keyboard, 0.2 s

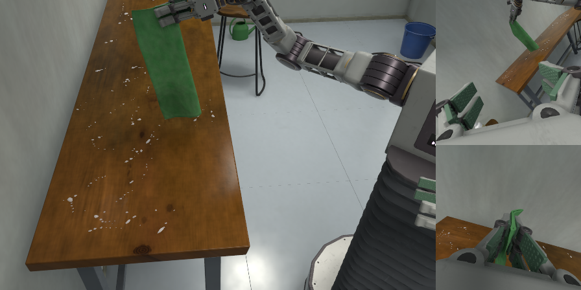R -148 443 1007, -95 31 -10, -11 0 99, 5. L 410 610 502, -90 7 43, 42 36 83, 112. Camera 854, 0 68 74, 100 0 0

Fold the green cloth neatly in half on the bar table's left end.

R> a7 f1 s36 q1 z2
